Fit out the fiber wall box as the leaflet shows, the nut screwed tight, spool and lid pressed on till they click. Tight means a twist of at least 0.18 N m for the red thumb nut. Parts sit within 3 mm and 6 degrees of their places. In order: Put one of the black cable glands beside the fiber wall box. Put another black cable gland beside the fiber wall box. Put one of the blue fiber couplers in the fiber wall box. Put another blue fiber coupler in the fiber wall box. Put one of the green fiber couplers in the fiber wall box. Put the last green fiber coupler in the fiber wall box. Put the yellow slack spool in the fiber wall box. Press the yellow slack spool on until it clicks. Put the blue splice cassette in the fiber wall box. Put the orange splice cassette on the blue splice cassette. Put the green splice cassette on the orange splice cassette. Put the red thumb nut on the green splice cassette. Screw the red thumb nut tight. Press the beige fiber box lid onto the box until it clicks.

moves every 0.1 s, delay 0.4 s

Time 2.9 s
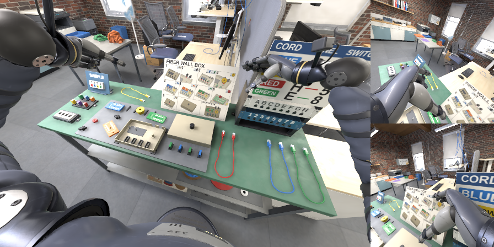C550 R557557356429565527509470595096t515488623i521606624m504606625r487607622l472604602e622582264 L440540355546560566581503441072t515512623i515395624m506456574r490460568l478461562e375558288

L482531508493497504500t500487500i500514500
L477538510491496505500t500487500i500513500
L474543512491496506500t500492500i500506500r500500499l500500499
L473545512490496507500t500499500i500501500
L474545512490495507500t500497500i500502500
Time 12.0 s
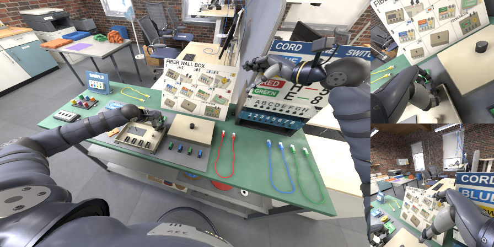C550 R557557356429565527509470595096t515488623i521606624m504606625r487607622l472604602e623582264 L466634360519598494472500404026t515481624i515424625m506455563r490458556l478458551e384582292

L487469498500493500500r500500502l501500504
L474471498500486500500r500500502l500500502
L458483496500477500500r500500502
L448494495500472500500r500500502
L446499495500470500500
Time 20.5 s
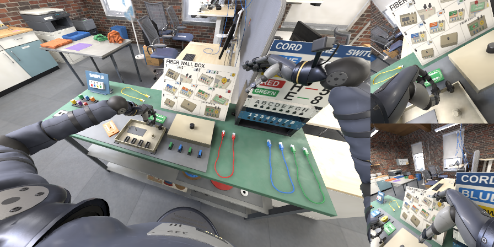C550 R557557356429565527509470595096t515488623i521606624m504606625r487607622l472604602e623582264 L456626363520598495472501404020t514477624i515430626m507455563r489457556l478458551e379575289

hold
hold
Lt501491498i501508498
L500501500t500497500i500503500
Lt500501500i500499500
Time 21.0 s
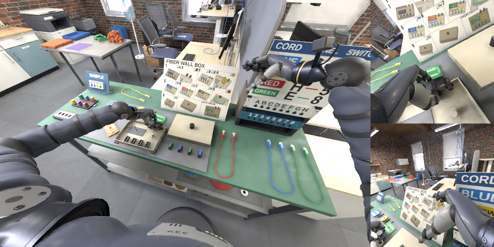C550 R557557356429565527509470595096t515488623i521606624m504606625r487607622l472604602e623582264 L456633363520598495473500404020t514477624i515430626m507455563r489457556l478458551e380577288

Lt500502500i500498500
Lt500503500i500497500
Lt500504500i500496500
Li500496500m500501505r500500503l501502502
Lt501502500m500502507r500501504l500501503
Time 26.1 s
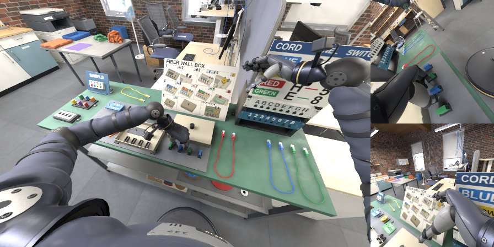C550 R557557356429565527509470595096t515488623i521606624m504606625r487607622l472604602e622582264 L495632327500600500404500529013t515473624i516434626m506457575r490460566l479461560e401587306

hold
Lt500495500i500505500
hold
Lt500495500i500506500
Lt500496500i500506500
Lt500496500i501506500
Lt500496500i501506500
Lt500496500i501506500
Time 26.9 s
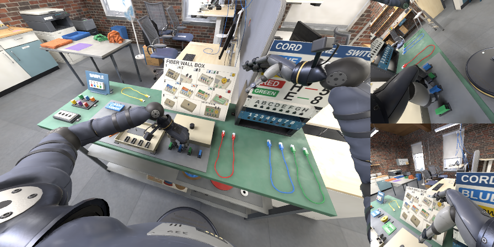C550 R557557356429565527509470595096t515488623i521606624m504606625r487607622l472604602e623582264 L495632327500600500404500529006t515469624i516438626m506457575r490460566l479461560e400587306

Lt500497499i500505498m500500499r500500499l500500499
Lt500493497i501509496m501500497r500500497l500500498
Lt501490496i502510495l501500497
L500496500m500500497r500500497
L499488500t501489497i502510497m500500497r500500497l501499497
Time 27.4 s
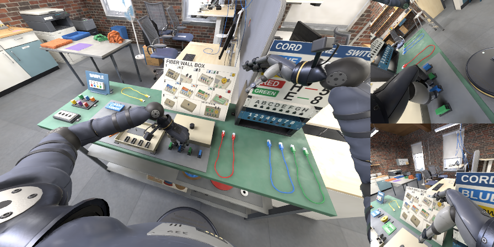C550 R557557356429565527509470595096t515488623i521606624m504606625r487607622l472604602e622582264 L495632327500600500404500530000t515465625i516444627m506457574r490460566l478461560e400587306

L492480501t501490497m500500497r500500497
L480475504m500500497r500500497l500500498
L466478506i501511496m500500497r500499497l500500498
L454488509
L447497510m500500497r500499497l500499498
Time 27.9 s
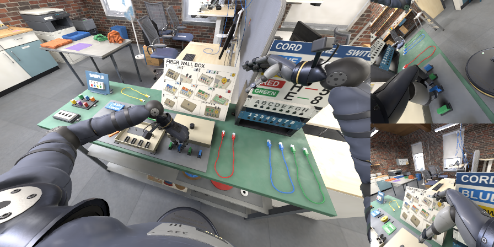C550 R557557356429565527509470595096t515488623i521606624m504606625r487607622l472604602e622582264 L493627327500600500404500529000t515464624i517444626m506456569r490460561l479460555e399585306

L446500510
L446500510
L446500510m500499498r500499499l500499499
L446500511e480479478
L446500511
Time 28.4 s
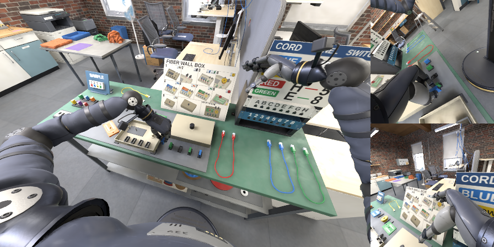C550 R557557356429565527509470595096t515488623i521606624m504606625r487607622l472604602e623582264 L472621331500600500404500529000t515464624i516445626m506456565r490459558l478459553e387578298

L447500510r500499499l500500499
L450501509
L456504508
L466508507
L478510504
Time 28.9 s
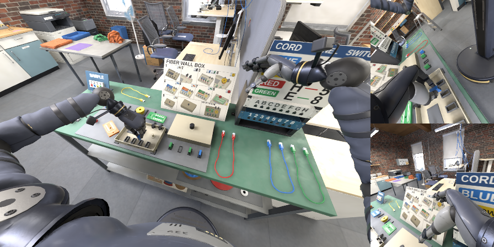C550 R557557356429565527509470595096t515488623i521606624m504606625r487607622l472604602e623582264 L443621336500600500404500529000t515464624i516445626m506455563r490458556l478458551e376568285

L489509502
L497506501
L500503500
hold
L500501500
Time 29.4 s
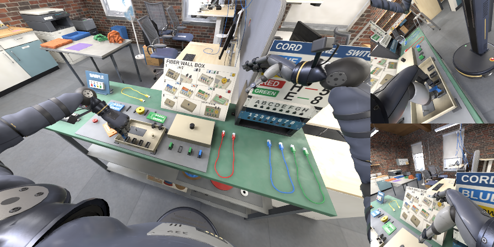C550 R557557356429565527509470595096t515488623i521606624m504606625r487607622l472604602e623582264 L425625340500600500404500529000t515464624i516445626m506455563r490457556l478458551e372564280

hold
hold
hold
L500500500499498499500
L500501500499497497500
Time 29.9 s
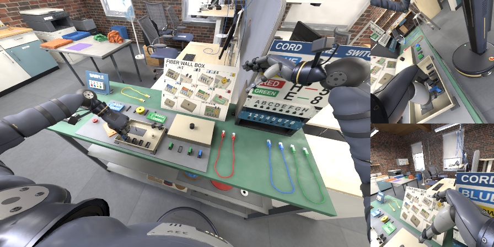C550 R557557356429565527509470595096t515488623i521606624m504606625r487607622l472604602e623582264 L424626340500600500404500530000t515464624i516445626m506455563r490457556l478458551e372565280

L500502500499496496500
L500503500499496497500
L500505500499498498500
L500508500499499499500t503491497
L500509500
L500508500
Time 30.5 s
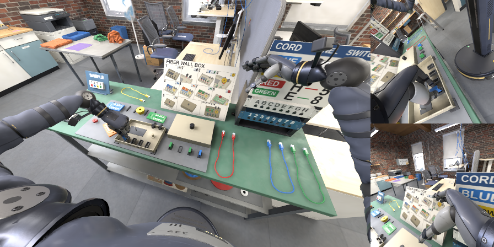C550 R557557356429565527509470595096t515488623i521606624m504606625r487607622l472604602e623582264 L425627340504600498403504525000t515464624i516445626m506455563r490457556l478458551e372565280

L500506500
hold
hold
hold
Lt501495499i501505498
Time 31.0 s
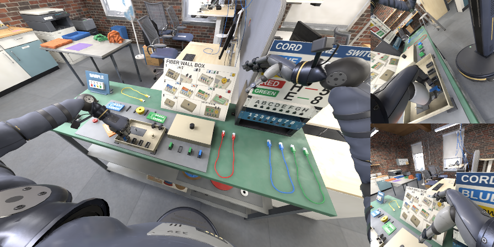C550 R557557356429565527509470595096t515488623i521606624m504606625r487607622l472604602e623582264 L425631340505600497403506523000t516465624i516445626m506455563r490457556l478458551e372566280

Lt500499500i500500501
Lt500501500i500499500
Lt500503500i500498499
Lt500504500i499496499
Lt500506500i498490499m500500502r500501502l500501501
Lt500504500i499492499m500502504r500502506l501503503
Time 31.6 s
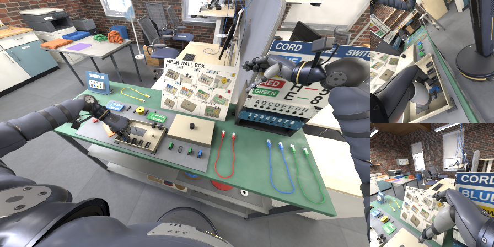C550 R557557356429565527509470595096t515488623i521606624m504606625r487607622l472604602e623582264 L425631340505600497403506523001t515465624i516443627m506455563r490457556l478458551e373566280

Lt500501500i500496499m500501507r500501505l500501504
Lm500500504r500501503l501501503
Lm500500502r500500502l501500505
L500496500i500501500m500500502r500500502
L500489500r500500502l500500504
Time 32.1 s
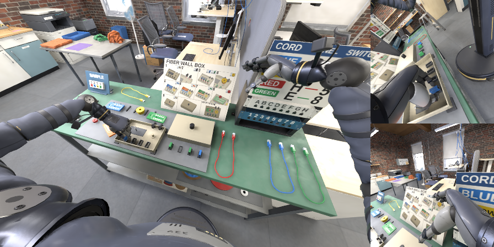C550 R557557356429565527509470595096t515488623i521606624m504606625r487607622l472604602e623582264 L425631340505600497403506523010t515471624i515435625m507457566r490459560l478460553e373566280

L506483498m500500502r500500502
L516480496m500500502r500500502
L528484494500501500500m500500502r500500502
L540491493m500500502
L548496492501501501500m499500502
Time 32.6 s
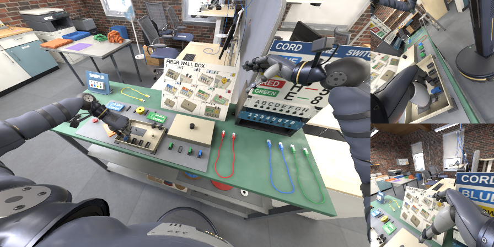C550 R557557356429565527509470595096t515488623i521606624m504606625r487607622l472604602e623582264 L425628340505600497403506523010t515471624i515435625m507457571r490459563l479461559e372565280

L551498491e510510516
L552498489
L553497489500501500500
L553497489
L552497490501501501500
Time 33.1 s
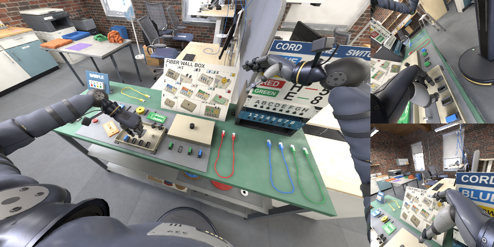C550 R557557356429565527509470595096t515488623i521606624m504606625r487607622l472604602e623582264 L447623336504600498403504525009t515471624i515436625m506457574r490459566l478461560e375568285

L552498490
L553497490501501500500
L552497490501501500500e532512528
L552497490e535511527
L552498490501501500500e538510526
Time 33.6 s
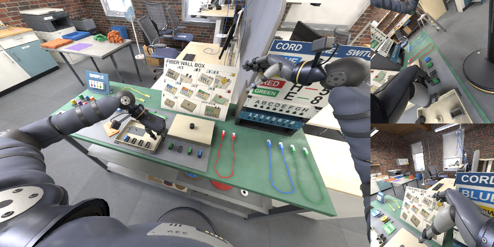C550 R557557356429566527509470595096t515488623i521606624m504606625r487607622l472604602e623582264 L472621331502600498404502526009t515471624i516436625m506457574r490459566l478461560e383575294

L552498490
L549498490501501501500
L545498491
L535503493
L522511496
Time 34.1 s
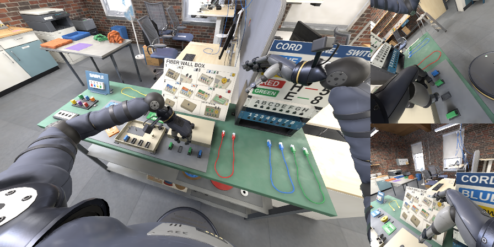C550 R557557356429565527509470595096t515488623i521606624m504606625r487607622l472604602e623582264 L501620326501600499404501528009t515471624i516436625m506457574r490459566l478461560e402582309

L510512498
L503507499
hold
hold
hold
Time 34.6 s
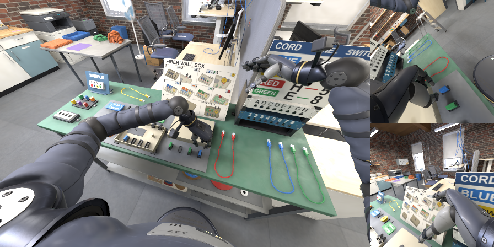C550 R557557356429565527509470595096t515488623i521606624m504606625r487607622l472604602e622582264 L519623322500600500404500529009t515471624i516436625m506457574r490459566l478461560e420587317

L499505497t500502500i500498500
L498511493500501500500
L497516492
L498517494
L499514497
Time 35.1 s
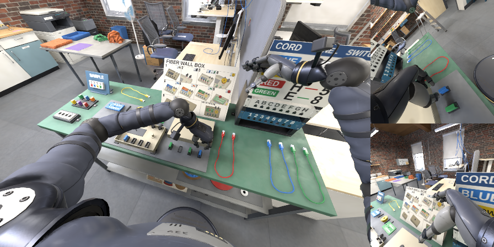C550 R557557356429565527509470595096t515488623i521606624m504606625r487607622l472604602e622582264 L520624322500600500404500529009t515471624i516435625m506457574r490459566l478461560e420588317

L500509499
L500504500
L500502500
hold
hold
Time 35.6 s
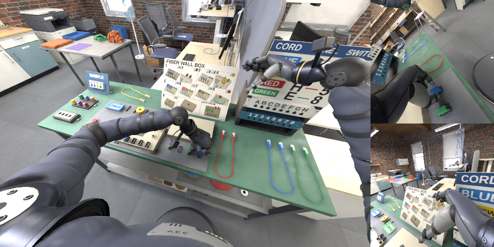C550 R557557356429565527509470595096t515488623i521606624m504606625r487607622l472604602e622582264 L519631319500600500404500530012t515473624i516434625m506457574r490459566l478461560e419591315

hold
Lt500495500i500503500
hold
Lt500495500i500503500
Lt500496500i500503500
Lt500496500i500503500
Lt500496500i500504500
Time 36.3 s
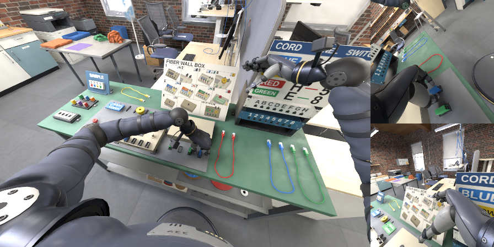C550 R557557356429565527509470595096t515488623i521606624m504606625r487607622l472604602e622582264 L519632319500600500404500530011t515472624i516434625m506457574r490459566l478461560e419592314

Lt500496500i500504500
Lt500496500i500504500
Lt499500500i500501500
Lt500496499i500504499m500500499l501500499
Lt501492497i501508497m501500497r500500497l501500497
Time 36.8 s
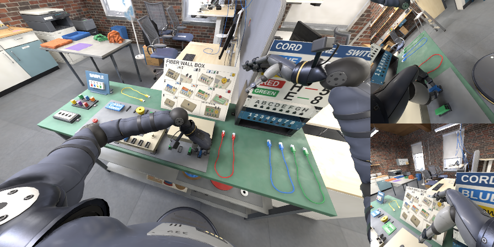C550 R557557356429565527509470595096t515488623i521606624m504606625r487607622l472604602e622582264 L519632319500600500404500530001t515464624i516439625m506457574r490459566l478461560e419592314

Lt501490497i501509497
L499496500t501489497i502509497m500500497r500500497l501500497
L499488500m500500497r500500497l500500498
L491480502m500500497l500500498
L478474505i501509497m500500497r500500497l500500498
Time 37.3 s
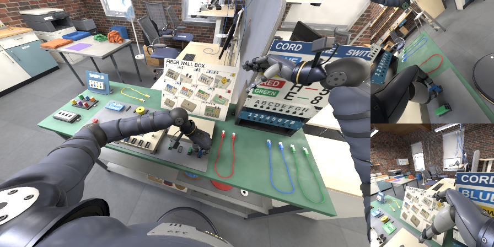C550 R557557356429565527509470595096t515488623i521606624m504606625r487607622l472604602e622582264 L519632319500600500404500530000t515463624i516442625m506457573r490459565l479461559e419592314

L464478508
L453489510m500500497r499499497l500499498
L446497511
L444500511m500500497l500499498e457483476
L445500511
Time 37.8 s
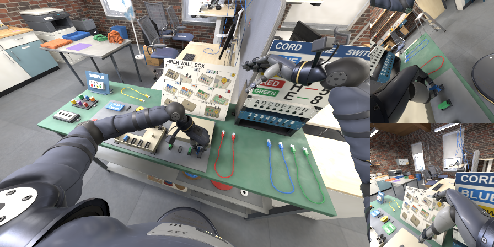C550 R557557356429565527509470595096t515488623i521606624m504606625r487607622l472604602e622582264 L514625320500600500404500529000t515462625i517442625m507457568r491460560l479461555e415588314

L445500512m500499498r500499499l500499499
L445500512
L445500512
L445501512m500499499r500499499
L445500511
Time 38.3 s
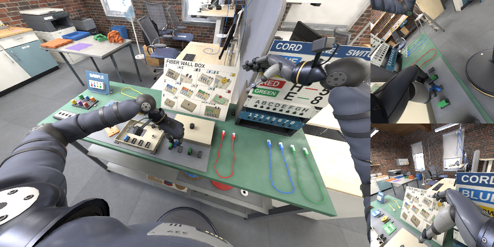C550 R557557356429565527509470595096t515488623i521606624m504606625r487607622l472604602e623582264 L487622326501600500404501529000t515462625i516442625m507456564r490459557l478459552e393580303

L446500511
L448501511
L455504510
L465507508
L477509505
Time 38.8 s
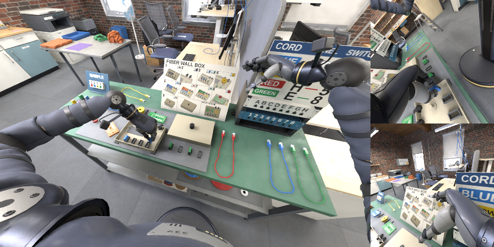C550 R557557356429565527509470595096t515488623i521606624m504606625r487607622l472604602e623582264 L454622333501600500404501529000t515462625i516442625m507455562r490457556l478458551e376569286

L488510502
L496508501
L500504500
hold
hold
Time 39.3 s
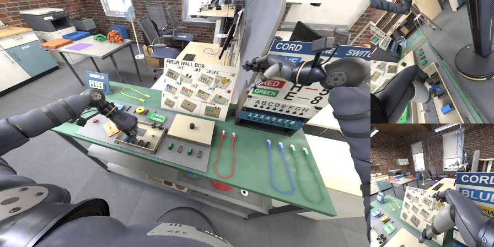C550 R557557356429565527509470595096t515488623i521606624m504606625r487607622l472604602e623582264 L435624337501600500404501530000t515462625i516442625m507455562r490457556l478458551e373565281

L500500500
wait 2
L499501500499499499500
L498502501498498497500
L498503501498498496500
L498503500498498496500
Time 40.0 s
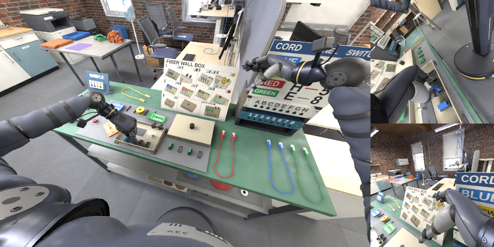C550 R557557356429565527509470595096t515488623i521606624m504606625r487607622l472604602e623582264 L434626337500600500404500530000t515462625i516442625m507455562r490457556l478458551e373566281

L499505500
L500508500
L501509500
L500508500
L500505500
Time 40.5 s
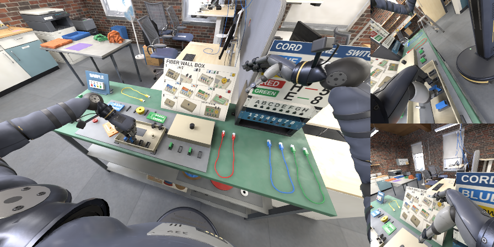C550 R557557356429565527509470595096t515488623i521606624m504606625r487607622l472604602e623582264 L433628337506600497404506526000t515462625i516442625m507455562r490457556l478458551e373566281

L500502500
L500501500
hold
hold
Lt501495499i500504499
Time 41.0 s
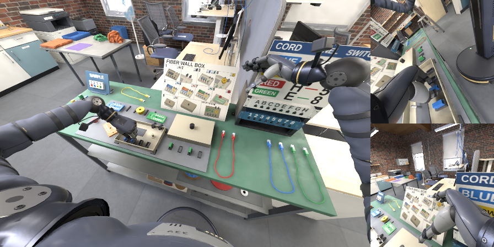C550 R557557356429565527509470595096t515488623i521606624m504606625r487607622l472604602e623582264 L434631337506600497404506526000t515462625i516442625m507455562r490457556l478458551e373568281

Lt499500500i500501500
Lt500502500i500499500
Lt500503500i500497500
Lt500504500i500496500
Lt500508500i499494500m500500502r500501502l500501501
Lt500508500i499497500m500503504r500503503l500501504
Lt500505500m500501505r500502506l500501503
Lt500501500m500501507r500501504l501501505
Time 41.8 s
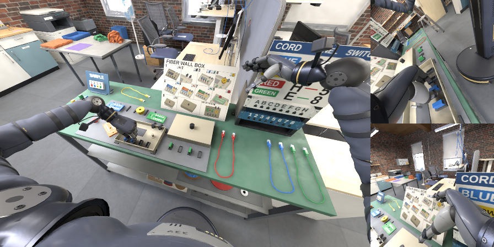C550 R557557356429565527509470595096t515488623i521606624m504606625r487607622l472604602e622582264 L434631337506600497404506526001t515463625i516440625m507455562r490457556l478458551e373568281

Ll501501504
L500496499m499500505r500500502l501501504
L500489499r500500502l500500502
L506483500m500500502r500500502l500500501
L515479499m500500502r500500502e501493505
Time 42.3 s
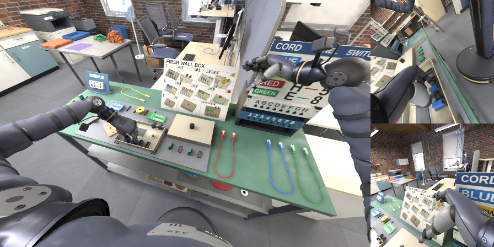C550 R557557356429565527509470595096t515488623i521606624m504606625r487607622l472604602e623582264 L434632337506600497404506526011t515472625i515435626m507457568r490460561l478460555e373568281

L528482497500500501500r500500502e504499509
L540489497501501501500e508508513
L549495496501501501500e513514519
L552495496501501502500
L553495495
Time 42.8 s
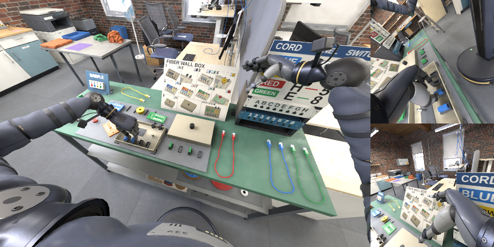C550 R557557356429565527509470595096t515488623i521606624m504606625r487607622l472604602e623582264 L438624337505600497404506526010t515471625i515435626m506457574r490460565l478461559e374566283

L553495495501500501500
L550495495501500501500
L546496496501501501500
L535502497501501501500
L522510498
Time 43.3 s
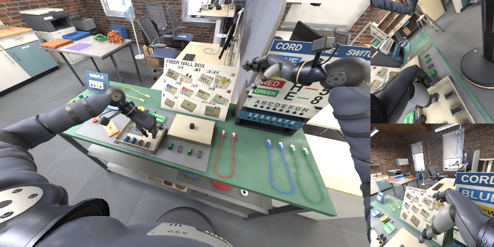C550 R557557356429565527509470595096t515488623i521606624m504606625r487607622l472604602e623582264 L462621335503600498404503528010t515471625i515435626m506457574r490460566l478461559e381572292

L511511499
L503507499
L500503499
hold
hold
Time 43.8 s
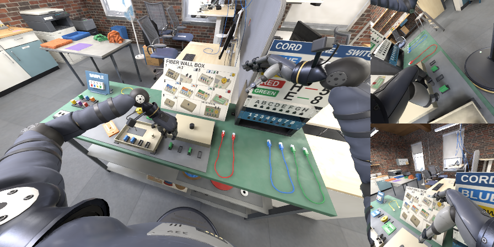C550 R557557356429565527509470595096t515488623i521606624m504606625r487607622l472604602e622582264 L482622333500600500404500529010t515471625i515435626m506457574r490460566l478461559e393579303

hold
L499505497t500502500i500499500
L498511493500501500500
L498515492i500499500e497501496
L499516494
L499513497
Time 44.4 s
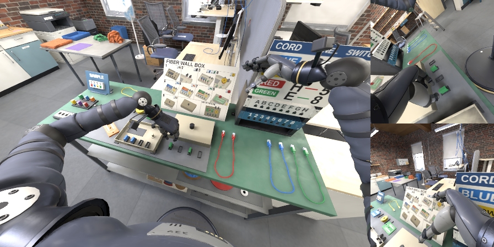C550 R557557356429565527509470595096t515488623i521606624m504606625r487607622l472604602e622582264 L484624333501600500404501529010t515471625i515435626m506457574r490460566l478461559e393580303

L499509499
L500505500
hold
hold
hold
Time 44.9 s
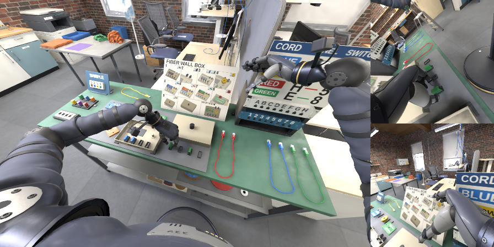C550 R557557356429565527509470595096t515488623i521606624m504606625r487607622l472604602e622582264 L483631330500600500405501530012t515473625i515434626m506457575r490460566l478461559e392582302

Lt500494500i500506500
hold
Lt500494500i500506500
Lt500494500i501506500
Lt500495500i501506500
Lt500495500i501506500
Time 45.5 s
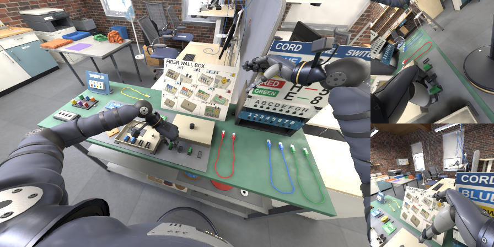C550 R557557356429565527509470595096t515488623i521606624m504606625r487607622l472604602e623582264 L483632330500600500405501530008t515470625i515437626m506457574r490460566l478461559e392582301

Lt500496498i500504498
Lt501492497i501508497m500500498r500499498l501500499
Lt501489496i502511496m500500497r500500497l501500497
Li502510496m500500497r500500497
L499495500t501489497i502511496m500500497r500500497l501500497
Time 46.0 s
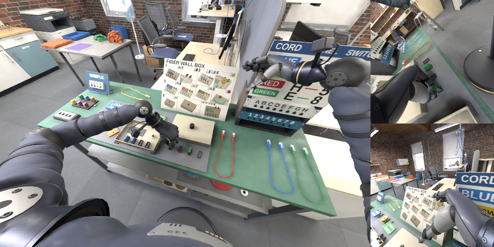C550 R557557356429565527509470595096t515488623i521606624m504606625r487607622l472604602e623582264 L483632330501600500405501530000t515465625i516443627m506457575r490460566l478461559e392582301

L498487500m500500497r500500497
L490480501m500500497r500500497l500500498
L477475503500500501500
L463479504m500500497r500499497l500500498
L451489505
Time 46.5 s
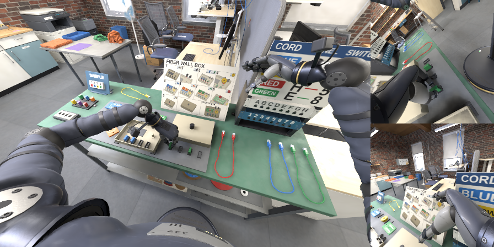C550 R557557356429565527509470595096t515488623i521606624m504606625r487607622l472604602e622582264 L483631330501600500405501530000t515464624i516444626m506457570r490460562l479461556e392582301

L445497505m500500497l500499498
L445500506499501501500m500500497r499499498
L452504506
L462508505
L475510502t502489496m500499499r500498499l500499499
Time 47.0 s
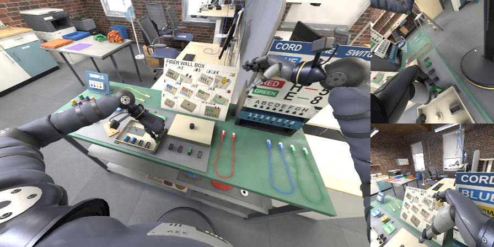C550 R557557356429565527509470595096t515488623i521606624m504606625r487607622l472604602e622582264 L465622332500600500405500530000t515464625i516444626m506456566r490459558l479461553e383574295

L488509501
L496507500
L499504500
L500502500
hold
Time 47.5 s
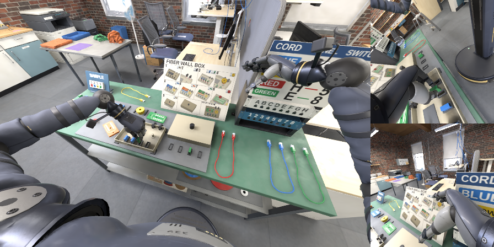C550 R557557356429565527509470595096t515488623i521606624m504606625r487607622l472604602e623582264 L444625334499600499405500531000t515463624i516444626m506456563r490458556l478459551e375568284

hold
hold
L500501500500498499500
L500501500500496498500
L499502500500495498500
L498502500500495498500
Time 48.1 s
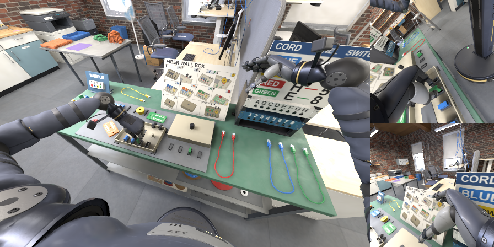C550 R557557356429565527509470595096t515488623i521606624m504606625r487607622l472604602e623582264 L444627334499600499405499531000t515463624i516444626m506455563r490457556l478459551e375568284

L499505500500496498500
L500507500
L500509499
L500509500
L500506500
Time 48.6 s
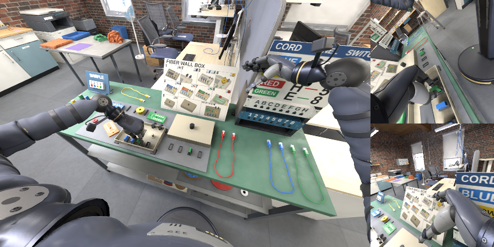C550 R557557356429565527509470595096t515488623i521606624m504606625r487607622l472604602e623582264 L444628335502600499403502523000t515463624i516444626m506455563r490457556l478459551e374567282

L500503500
hold
hold
Lt502492498i501508497
Lt500497499i500503499
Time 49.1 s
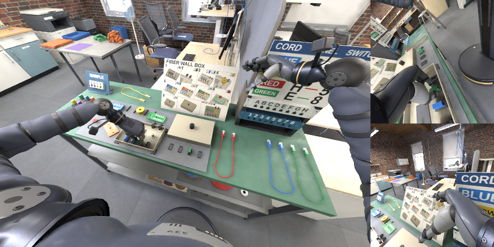C550 R557557356429565527509470595096t515488623i521606624m504606625r487607622l472604602e623582264 L444631334503600499403503523000t515463624i516444626m506455563r490457556l478459551e374568282

Lt500501500i500499500
Lt500502500i500498500
Lt500503500i500497500
Lt500504500i499496500
Lt500506500i499492500m500500502r500502504l500500503
